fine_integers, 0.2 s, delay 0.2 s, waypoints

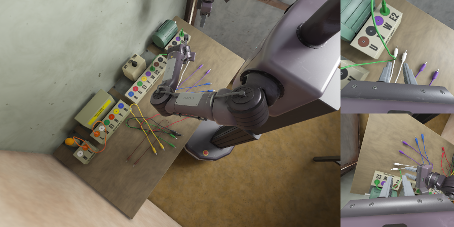R 426 -206 1090, -14 21 -97, -43 87 25, 24. L 426 -92 907, 14 -43 -89, -90 -42 7, 29. Base. Camera 173 486 1939, 11 -23 -97, -81 -59 5
42583,-20575,109047,6935,-29483,-3644,2364,42555,-9199,90673,23635,-14812,5095,2865,0,0,0

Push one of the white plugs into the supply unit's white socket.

42595,-20445,109059,6906,-29559,-3713,2364,42833,-10006,89812,23065,-15968,5395,2865,0,-2,-1
